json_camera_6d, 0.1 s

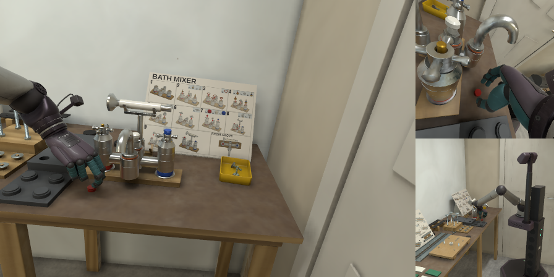R -307 103 648, -1 87 49, 91 22 -36, 38, tips 15 20 124, 24 73 125, 6 74 125, -10 40 66, -21 39 59. Base. Camera 407, 12 -92 -36
{"arm": {"position": [-0.307, 0.103, 0.648], "rotation": [0.422, -0.441, 0.792, 0.906, 0.219, -0.361], "gripper": 0.038, "thumb": [0.015, 0.020, 0.124], "index": [0.024, 0.073, 0.125], "middle": [0.006, 0.074, 0.125], "ring": [-0.010, 0.040, 0.066], "little": [-0.021, 0.039, 0.059]}, "base": [0.000, 0.000, 0.000]}

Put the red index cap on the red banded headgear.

{"arm": {"position": [-0.305, 0.116, 0.659], "rotation": [0.417, -0.375, 0.828, 0.908, 0.218, -0.359], "gripper": 0.033, "thumb": [0.015, 0.024, 0.124], "index": [0.024, 0.070, 0.125], "middle": [0.006, 0.071, 0.125], "ring": [-0.010, 0.040, 0.065], "little": [-0.021, 0.039, 0.059]}, "base": [0.000, 0.000, 0.000]}
